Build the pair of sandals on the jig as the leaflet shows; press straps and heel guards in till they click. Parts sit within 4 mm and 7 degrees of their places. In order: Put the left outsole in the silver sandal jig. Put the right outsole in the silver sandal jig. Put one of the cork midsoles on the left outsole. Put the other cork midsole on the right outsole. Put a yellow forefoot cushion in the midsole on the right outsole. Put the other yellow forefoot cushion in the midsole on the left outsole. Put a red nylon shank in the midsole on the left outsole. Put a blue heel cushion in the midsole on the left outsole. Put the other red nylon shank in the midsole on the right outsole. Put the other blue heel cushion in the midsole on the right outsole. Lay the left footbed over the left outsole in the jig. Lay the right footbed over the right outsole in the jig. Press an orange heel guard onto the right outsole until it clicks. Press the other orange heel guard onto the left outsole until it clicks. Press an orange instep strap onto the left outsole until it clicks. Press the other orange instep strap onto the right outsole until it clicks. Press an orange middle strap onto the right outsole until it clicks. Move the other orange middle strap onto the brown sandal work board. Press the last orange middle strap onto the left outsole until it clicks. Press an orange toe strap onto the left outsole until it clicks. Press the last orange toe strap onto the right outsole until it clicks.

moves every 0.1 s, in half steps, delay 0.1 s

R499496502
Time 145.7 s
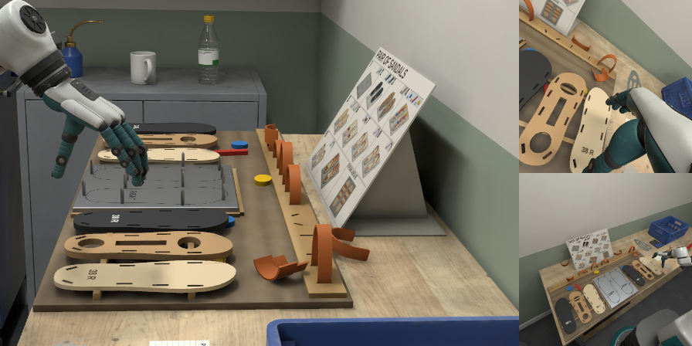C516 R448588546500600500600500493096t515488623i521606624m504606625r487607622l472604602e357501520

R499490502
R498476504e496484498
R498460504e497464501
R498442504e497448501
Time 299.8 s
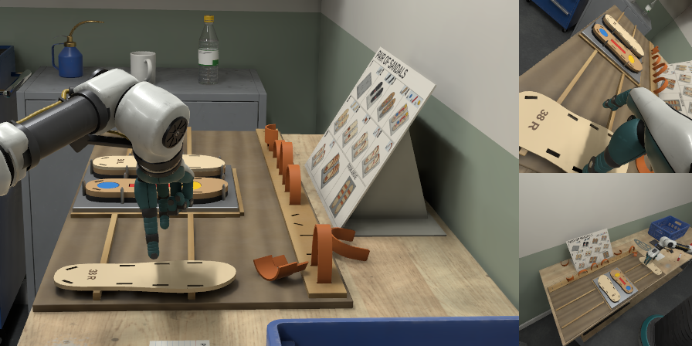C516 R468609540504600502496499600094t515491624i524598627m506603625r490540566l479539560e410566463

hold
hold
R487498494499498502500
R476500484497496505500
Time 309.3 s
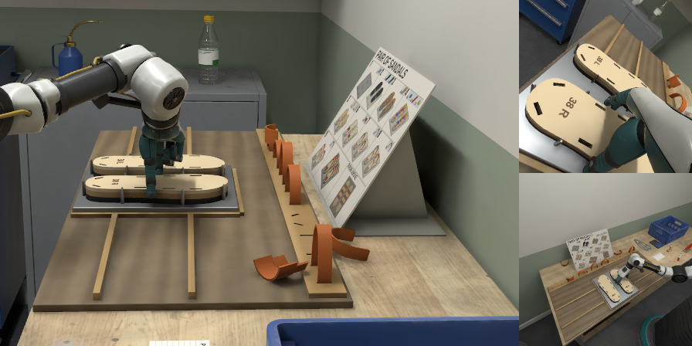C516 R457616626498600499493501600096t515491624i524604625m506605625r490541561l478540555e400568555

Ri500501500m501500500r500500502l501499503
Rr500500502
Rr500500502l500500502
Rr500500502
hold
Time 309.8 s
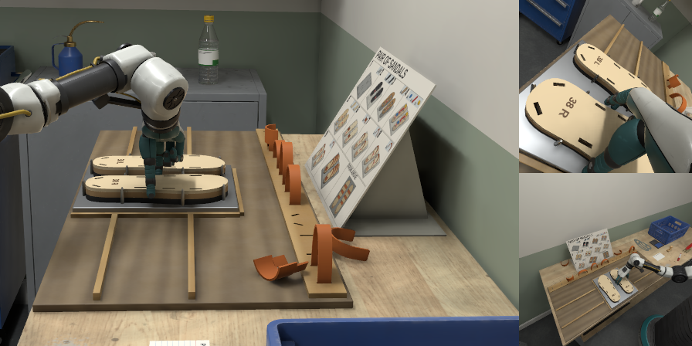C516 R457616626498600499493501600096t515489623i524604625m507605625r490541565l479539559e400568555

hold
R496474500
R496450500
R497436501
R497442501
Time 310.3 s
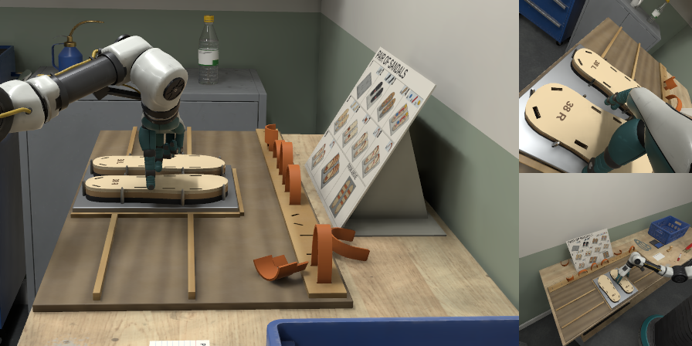C516 R457611626498600499493501600096t515489623i524605625m507605625r490541566l479539559e400568555

R497462501
hold
R496496498
hold
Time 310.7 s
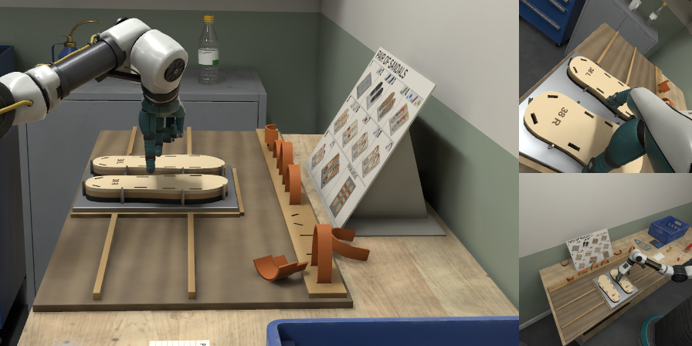C516 R457605626498600499493501600096t515489623i524605625m507605625r490541566l479539559e400567555

hold
Rm500499500
Ri498501500m499485500
Rt500499500i495501500m498460487
Ri493501499m499446464
Ri494501499m501457452
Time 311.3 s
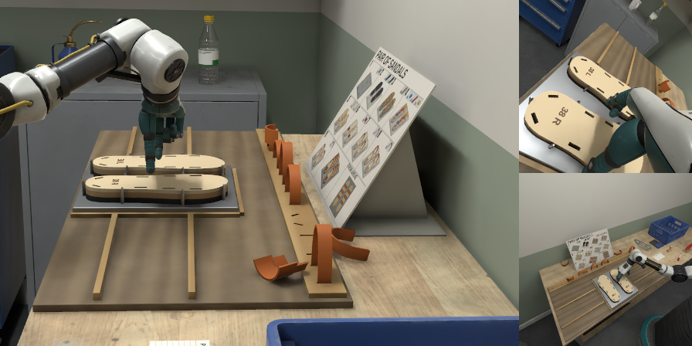C516 R457605626498600499493501600087t515488623i520605624m505576619r490541566l479539559e400567555

Rm502479463
Ri498500500
Rm500499495
hold
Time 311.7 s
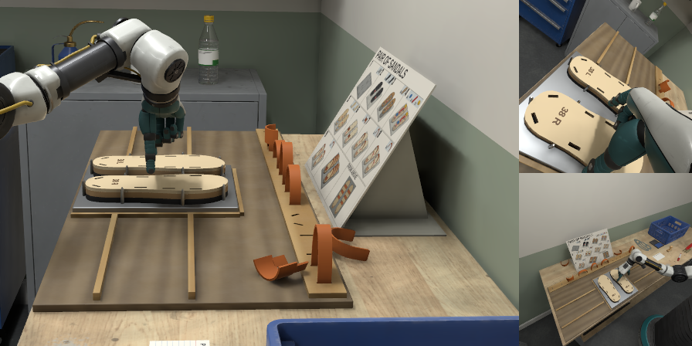C516 R457605626498600499493501600072t515488623i515606623m507544575r490541566l479539559e400567555

hold
R512496475502494492500t500509501i500489502
R529498445504488482500
R545500415507482472500t500508501i500492501
R552500401507478466500t500505500i500496500
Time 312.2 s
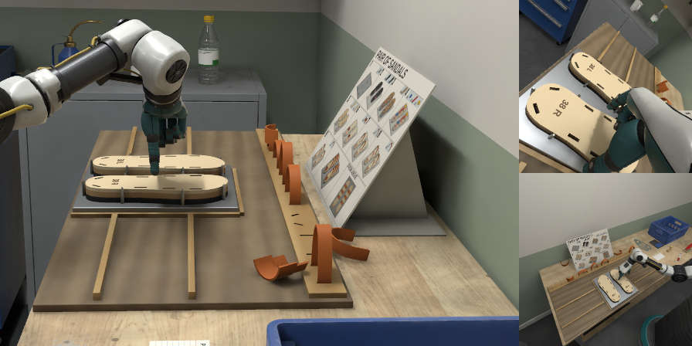C516 R460605621503600500490500599060t515495624i515597626m506544574r490541566l479539559e401570552

R558500393508476464500t500505501i500496501m500500499r500500499
R558500393508476464500t500515501i500486501m500500497r500500498l500501499
R558502393508478464500t500505500i500496500m500500499r500499500l500501500
R557502394507478466500t500514500i501487500m500500498r500500498l500501499
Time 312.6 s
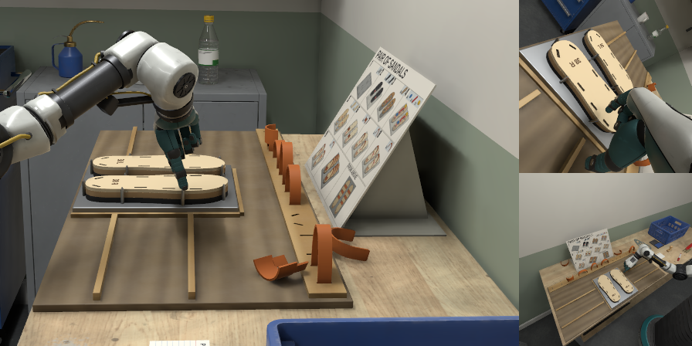C516 R473606602525596508475499597049t515503625i515590627m506544573r490541565l479539559e404579536

R560502393507478466500t500493499i500508499m500500502r500500501l501500501
R561502392508476464500r500500501
R559502391508476464500
R559502391508476464500
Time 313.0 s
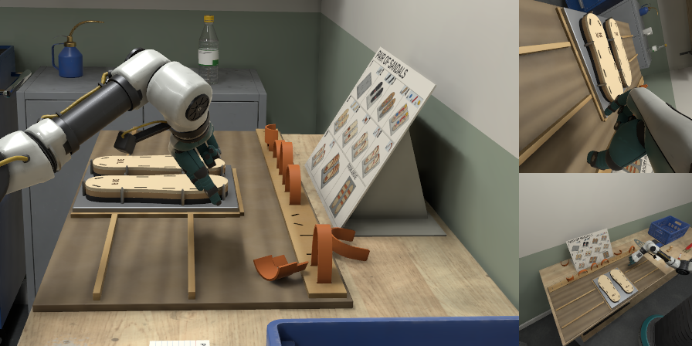C516 R485606582545588518461501592046t515505625i515589626m506544574r490540566l479539559e409582514

R560502393508478464500
R561504392508478464500
R561504392508478464500
R557502399507478466500
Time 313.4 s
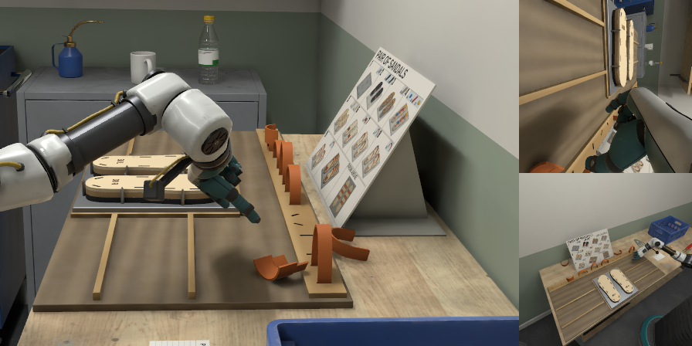C516 R498607562560574531448507585052t515501624i515593626m506544574r490540566l479539559e414577492

R547502416508482470500
R533500440506486478500
R516498468
R505496489500498496500
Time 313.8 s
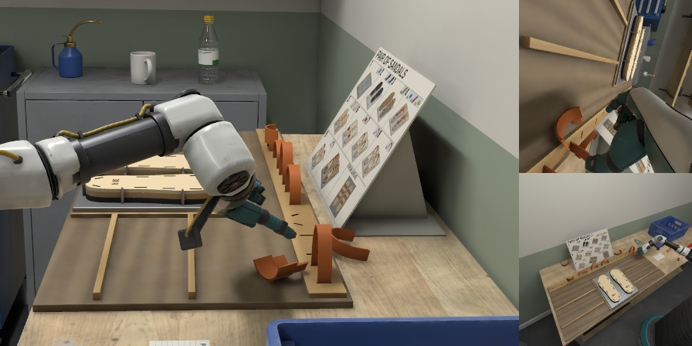C516 R509608546569559542440513579052t515501624i515593626m506544574r490540566l479539559e417570481

hold
hold
hold
R496518503500498500500
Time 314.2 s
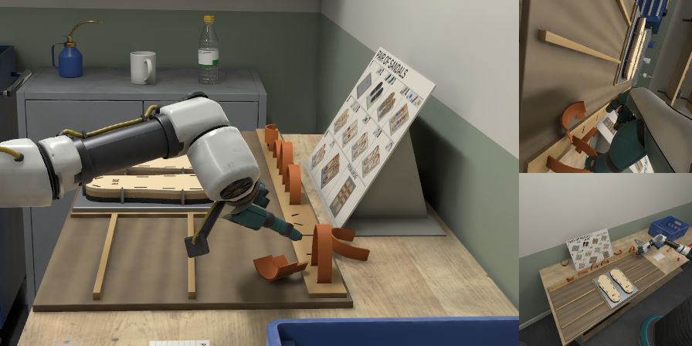C516 R510607544569558543439514578052t515501624i515593626m506544574r490540566l479539559e417569481

R496540503501498498500
R496552503
R496546503
R497536501
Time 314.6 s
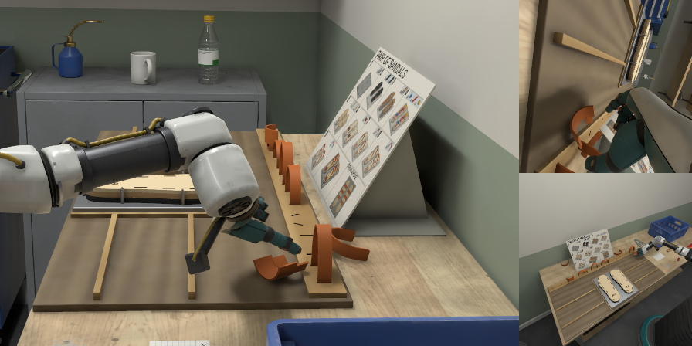C516 R510614545569557544439514578052t515501624i515593626m506544574r490540566l479539559e417571484

R495526502
R496512500
hold
hold
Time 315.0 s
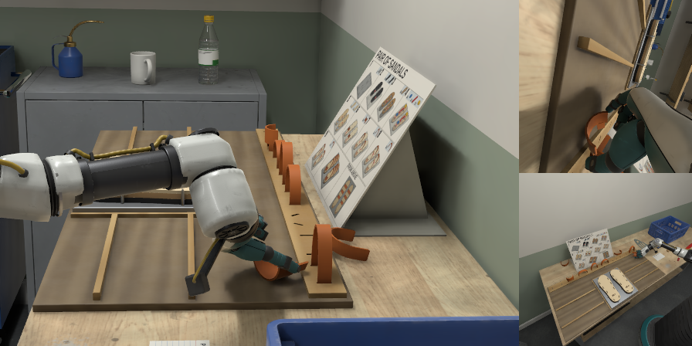C516 R510620545569557544439514578052t515501624i515593626m506544574r490540566l479539559e417572486

Rt500506500i500495500
Rt500513500i500489500
Ri500489500
Rt500510500i500490500
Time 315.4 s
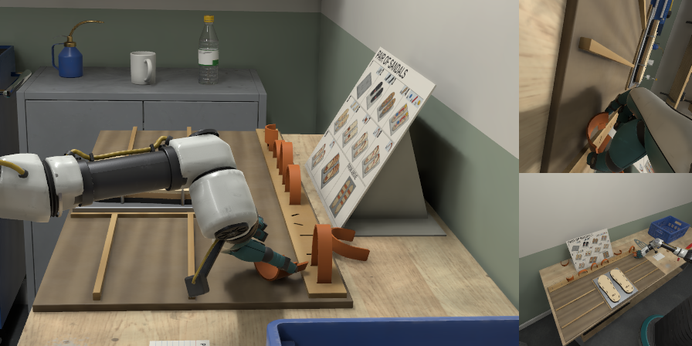C516 R510620545569557544439514578040t515509624i515585626m506544574r490540566l479539559e417572486

Rt500505500i501495500m500500499r500500499
Rt500513499i501487499m500500497r500500497l500500498
Rt501522497i502479497
Ri501479497m500500497r500500497l500500497
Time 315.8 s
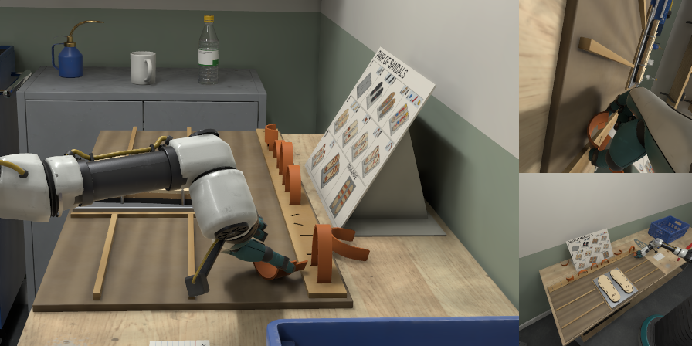C516 R509620545569557544439514578036t515512624i515582626m506544572r490540564l479539558e417572486

Rt502524496i502476496m500500497r500500497
Rt502524496i502476496m500500497r500500497l501501498
Rm500500497r500500497l501501498
Rm500500497r500500497l501501498
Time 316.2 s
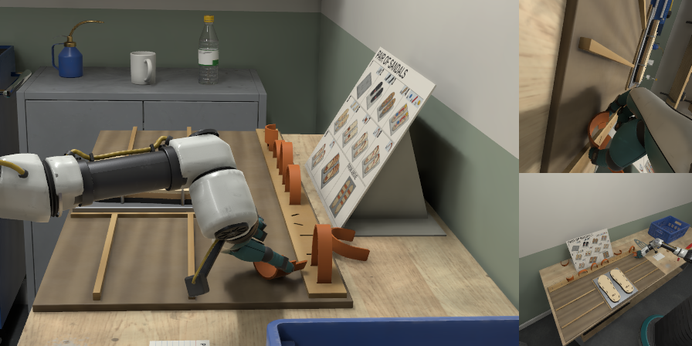C516 R509620545569557544439514578035t515513624i515582625m506544569r490540561l479540556e417572486

hold
Rm500500497r500501497l500500498
R497486501
R495470502499500502500m500500497l500500498
R485458513497502507500
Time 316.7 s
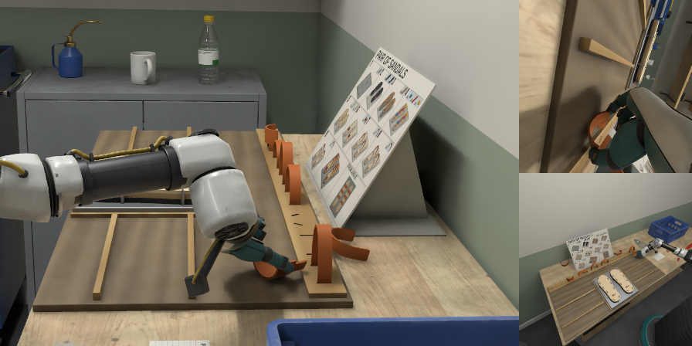C516 R510620545569557544439514578035t516513624i515582625m506544565r490541558l479540553e417572486

R470456530495506515500m500501498r499501499l500501499
R456460550492510525500
R445464564491514533500
R439466573491514538500r500502499
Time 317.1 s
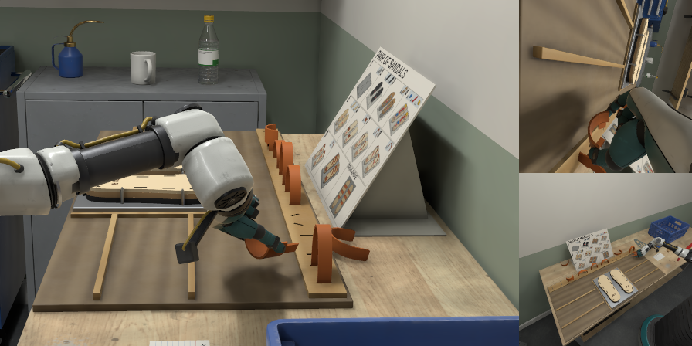C516 R505613550565565540440511579035t516513624i515582625m506545563r490542556l478541551e415573485

R438468574490514540500
R438470574488514539500
R438474574488516539500
R439476573488516539500
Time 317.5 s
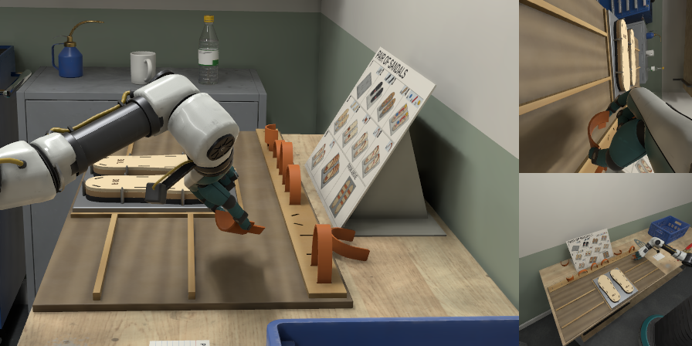C516 R493608563550582529446503584035t516513624i515582625m506545562r490543556l478541551e414577495

R438476574490516540500
R439476573488514539500
R439478573488514539500
R439480573488514539500
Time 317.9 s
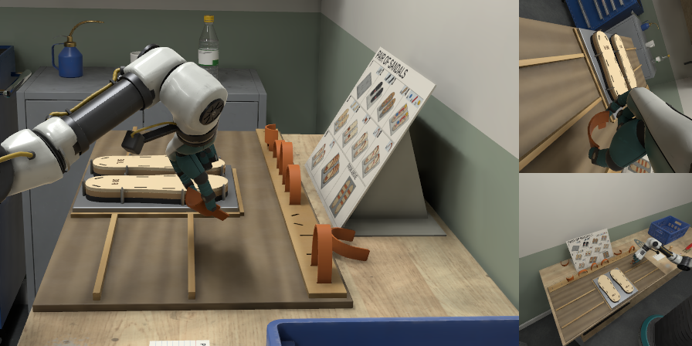C516 R481605576529594518455497589035t516513624i515582625m506545562r490543556l478541551e413579510

R438482574490514540500
R439482573488514539500
R440484571488514539500
R439484573488514539500
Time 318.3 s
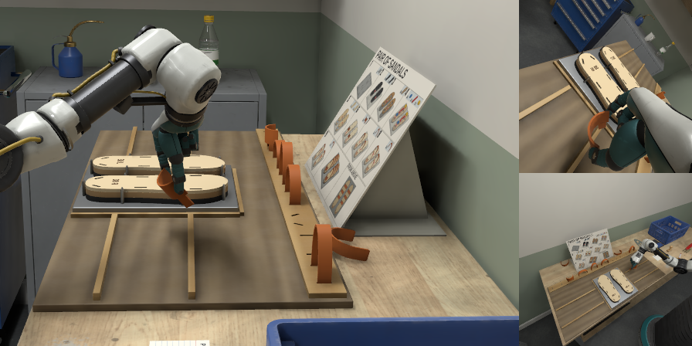C516 R468602590505599509465494593035t516513624i515582625m506545562r490543556l478541551e411577526

R439486573489514537500
R439488573489516537500
R439490573488516539500
R440492571490516540500
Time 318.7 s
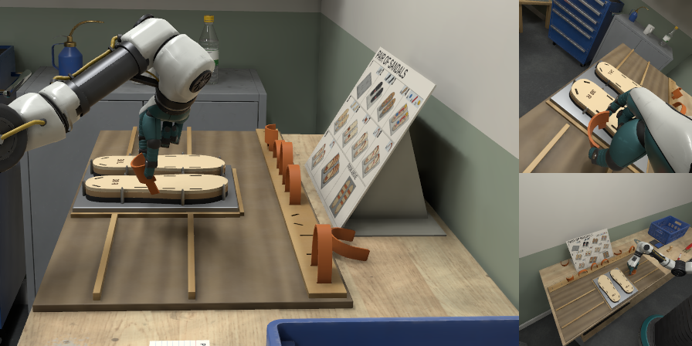C516 R456600603481598501476494597035t516513624i515582625m506545562r490543556l478541551e409572539

R440492571491514538500
R441496567490514535500
R442500565490514535500
R452506555491512529500
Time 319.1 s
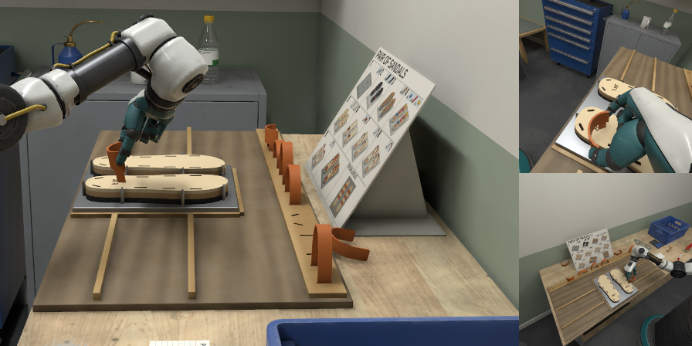C516 R444599617456590497487497599035t515513624i515582625m506545562r490543556l478541551e406567549

R464514538494508522500
R479516521
R490510506500502504500
hold
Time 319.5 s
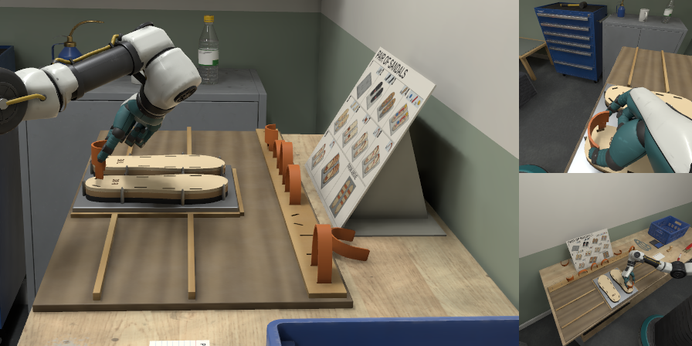C516 R436602625443582496493500600035t515513624i515582625m506545562r490543556l478541551e405563554

hold
hold
R496496500
R494498499499504497500
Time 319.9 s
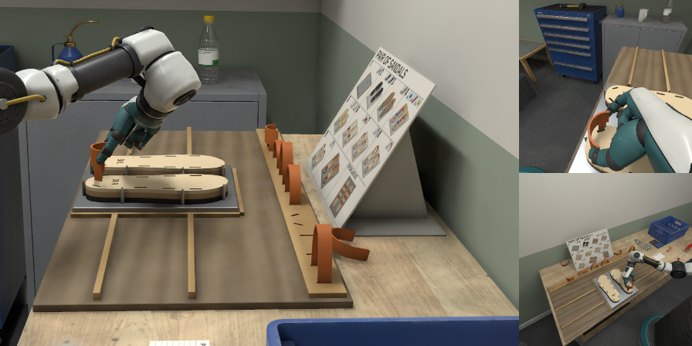C516 R436602625442581496493500600035t515513624i515582625m506545562r490543556l478541551e405563554

R490502497500506496500
R488504497
R492504498
R496502500
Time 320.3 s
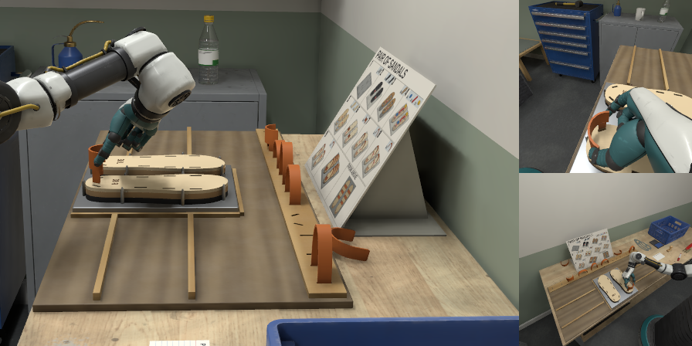C516 R435603625444583498496500600035t515513624i515582625m506545562r490543556l478541551e403567553

hold
hold
hold
hold
R496498498
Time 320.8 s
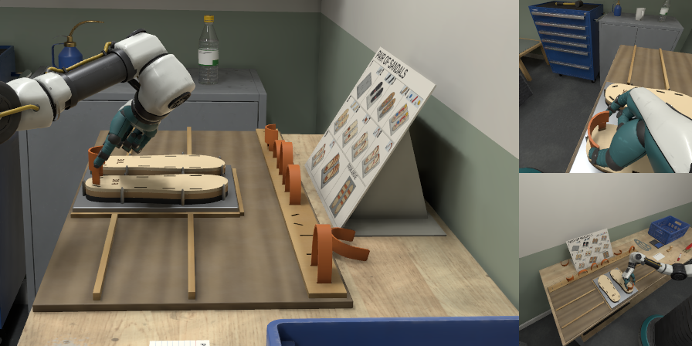C516 R435604625444582498496500600035t515513624i515582625m506545562r490543556l478541551e403567553

R498500499
R498502499
R498502499
R496502498
R496502498
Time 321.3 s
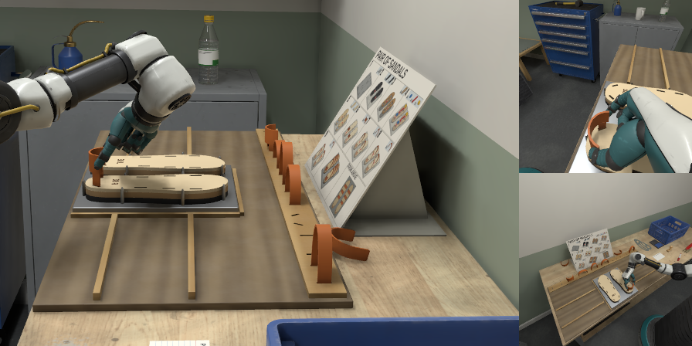C516 R435605625444582498496500600035t515513624i515582625m506545562r490543556l478541551e403567553

R498502499
R497504501
R497504501
hold
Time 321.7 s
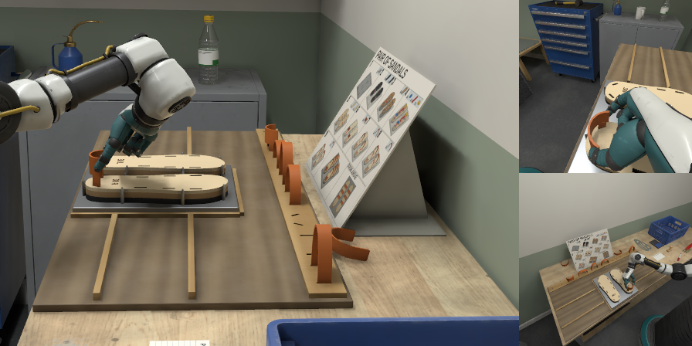C516 R436606624443582498496500600035t515513624i515582625m506545562r490543556l478541551e403567552

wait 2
R496498500
R496502500498502499500
R496506500
R496506500
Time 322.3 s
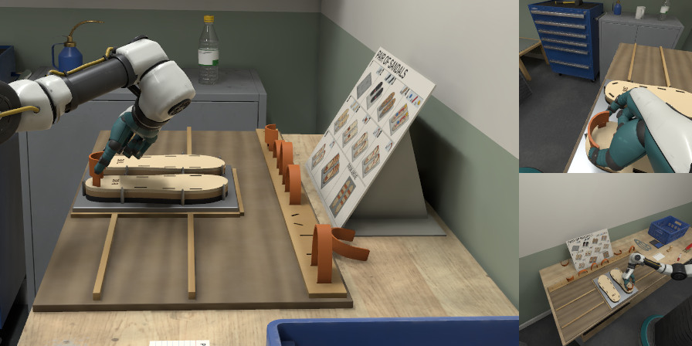C516 R435607624444583498496500600035t515513624i515582625m506545562r490543556l478541551e403567553

R496504498
R496502498
R496502498
R497502501
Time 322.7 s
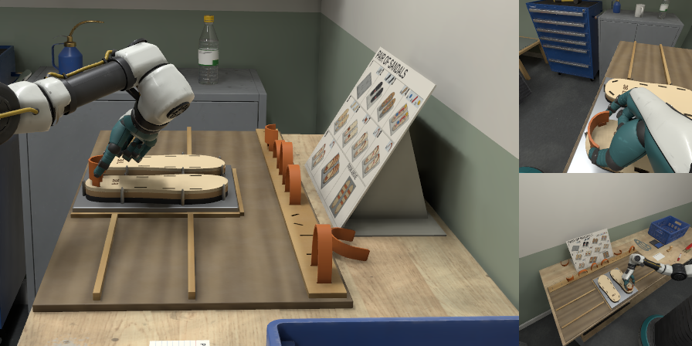C516 R435608624444583498497501600035t515513624i515582625m506545562r490543556l478541551e403568552

R497502501
hold
hold
hold
